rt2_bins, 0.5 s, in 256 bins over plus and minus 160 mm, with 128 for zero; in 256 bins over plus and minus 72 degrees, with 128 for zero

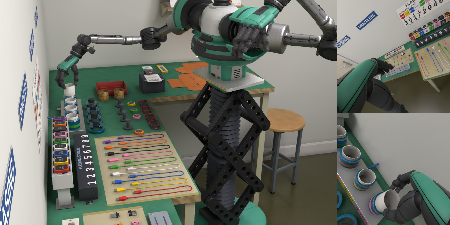R 547 -446 928, 0 0 -100, 98 18 -1, 44, tips 15 16 125, 24 74 125, 6 75 125, -10 42 56, -22 41 51. L 236 476 1279, 0 0 -100, -100 0 0, 96, tips 15 12 123, 21 -106 124, 4 -106 125, -13 -107 122, -28 -104 102. Base. Camera 1070 1506 1634, -44 -81 -39, -88 47 0

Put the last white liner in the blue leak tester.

0 128 128 101 128 128 128 177 128 128 128 128 128 128 128 128 128 128 128 128 128 128 128 128 128 128 128 128 128 0 128 128 128 128 128 128 128 128 128 128 128 128 128 128 128 128 128 128
